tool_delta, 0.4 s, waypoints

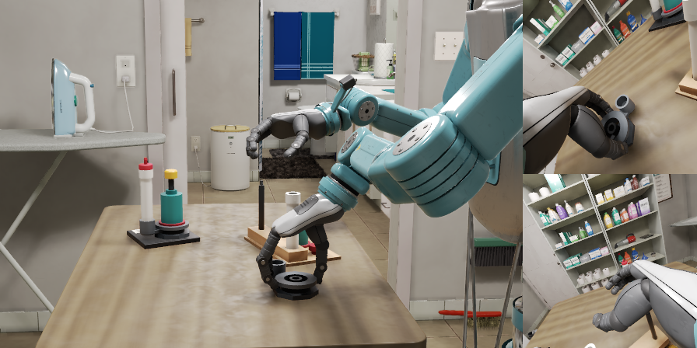R 19 230 1349, -34 45 -82, -93 -6 35, 50, tips 15 14 124, 21 79 125, 4 79 125. L 54 395 1137, -1 100 3, 98 0 19, 56, tips 15 -11 124, 21 -82 125, 4 -82 125. Base. Camera 1136, 0 20 98, 100 0 0

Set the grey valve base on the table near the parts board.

R472533420475456528499t500500500i500500500 L500500500500500500486t502483498i500512499m500506499 B500500500
